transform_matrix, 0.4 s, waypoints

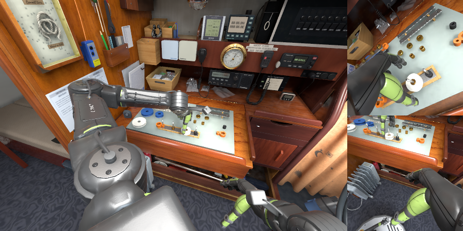R 282 141 63, -42 30 -86, 73 67 -12, 96, tips 15 -12 123, 21 106 124, 4 106 125, -13 107 122, -28 104 102. L 379 485 62, 0 0 -100, -74 -67 0, 87, tips 15 4 125, 24 -98 125, 6 -97 125, -10 -40 66, -22 -39 59. Base. Head 59 38. Camera 64 78 529, 40 67 -62, 86 -51 0
right matrix: -0.538 0.731 -0.419 0.282 0.678 0.671 0.301 0.141 0.501 -0.122 -0.857 0.063; gripper: 0.096; thumb: 0.015 -0.012 0.123; index: 0.021 0.106 0.124; middle: 0.004 0.106 0.125; ring: -0.013 0.107 0.122; little: -0.028 0.104 0.102
left matrix: 0.670 -0.742 0.000 0.379 -0.742 -0.670 0.001 0.485 -0.001 -0.001 -1.000 0.062; gripper: 0.087; thumb: 0.015 0.004 0.125; index: 0.024 -0.098 0.125; middle: 0.006 -0.097 0.125; ring: -0.010 -0.040 0.066; little: -0.022 -0.039 0.059
base: 0.000 0.000 0.000
head: 1.037 0.672

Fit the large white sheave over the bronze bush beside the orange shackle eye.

left matrix: 0.719 -0.695 0.001 0.332 -0.695 -0.719 0.000 0.534 0.000 -0.001 -1.000 0.096; middle: 0.006 -0.098 0.125; little: -0.021 -0.039 0.059
